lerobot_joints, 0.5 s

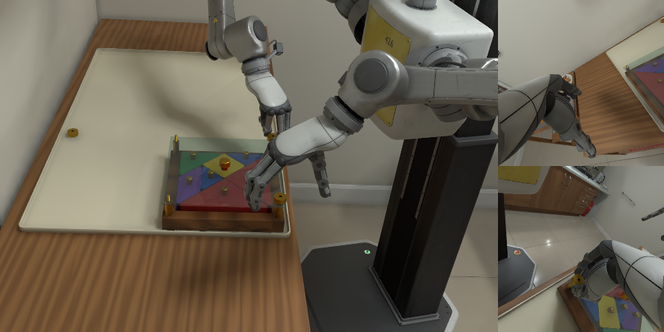R joints 112 45 -118 121 -35 19 118, 380 38 95, 0 0 -100, -31 95 0, 19, tips 15 32 135, 25 68 136, 7 67 135, -11 45 63. L joints 50 121 -44 141 85 -50 53, 472 423 234, 0 0 -100, -100 0 0, 104, tips 9 10 133, 25 -112 135, 6 -113 135, -11 -113 131. Torso joints 626. Base. Camera 750 1144 810, -23 -79 -57, -97 24 6
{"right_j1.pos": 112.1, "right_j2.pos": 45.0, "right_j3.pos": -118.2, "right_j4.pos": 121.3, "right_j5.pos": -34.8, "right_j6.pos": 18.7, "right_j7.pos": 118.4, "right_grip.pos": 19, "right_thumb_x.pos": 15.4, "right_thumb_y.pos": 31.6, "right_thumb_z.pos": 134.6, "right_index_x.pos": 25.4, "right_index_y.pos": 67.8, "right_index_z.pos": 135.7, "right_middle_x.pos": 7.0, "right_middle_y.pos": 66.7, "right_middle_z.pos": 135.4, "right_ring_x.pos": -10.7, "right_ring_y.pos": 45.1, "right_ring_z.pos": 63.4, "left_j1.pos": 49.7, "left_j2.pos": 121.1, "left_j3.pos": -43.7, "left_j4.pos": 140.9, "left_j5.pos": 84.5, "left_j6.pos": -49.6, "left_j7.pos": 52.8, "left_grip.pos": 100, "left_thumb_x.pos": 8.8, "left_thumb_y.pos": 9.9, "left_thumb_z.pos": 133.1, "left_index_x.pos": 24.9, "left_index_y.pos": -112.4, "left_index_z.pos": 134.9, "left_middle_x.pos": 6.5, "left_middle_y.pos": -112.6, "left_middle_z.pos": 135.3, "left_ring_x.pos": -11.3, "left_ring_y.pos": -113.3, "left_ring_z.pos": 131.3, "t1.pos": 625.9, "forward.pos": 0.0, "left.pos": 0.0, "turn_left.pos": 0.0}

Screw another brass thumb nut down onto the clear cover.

{"right_j1.pos": 112.6, "right_j2.pos": 45.1, "right_j3.pos": -118.9, "right_j4.pos": 122.2, "right_j5.pos": -34.9, "right_j6.pos": 16.9, "right_j7.pos": 119.6, "right_grip.pos": 28, "right_thumb_x.pos": 14.0, "right_thumb_y.pos": 25.4, "right_thumb_z.pos": 134.6, "right_index_x.pos": 25.5, "right_index_y.pos": 73.6, "right_index_z.pos": 136.1, "right_middle_x.pos": 7.1, "right_middle_y.pos": 73.0, "right_middle_z.pos": 135.3, "right_ring_x.pos": -10.7, "right_ring_y.pos": 46.1, "right_ring_z.pos": 63.3, "left_j1.pos": 49.7, "left_j2.pos": 121.1, "left_j3.pos": -43.7, "left_j4.pos": 140.9, "left_j5.pos": 84.5, "left_j6.pos": -49.6, "left_j7.pos": 52.8, "left_grip.pos": 100, "left_thumb_x.pos": 8.8, "left_thumb_y.pos": 9.9, "left_thumb_z.pos": 133.1, "left_index_x.pos": 24.9, "left_index_y.pos": -112.4, "left_index_z.pos": 134.9, "left_middle_x.pos": 6.5, "left_middle_y.pos": -112.6, "left_middle_z.pos": 135.3, "left_ring_x.pos": -11.3, "left_ring_y.pos": -113.3, "left_ring_z.pos": 131.3, "t1.pos": 625.9, "forward.pos": 0.0, "left.pos": 0.2, "turn_left.pos": 0.0}
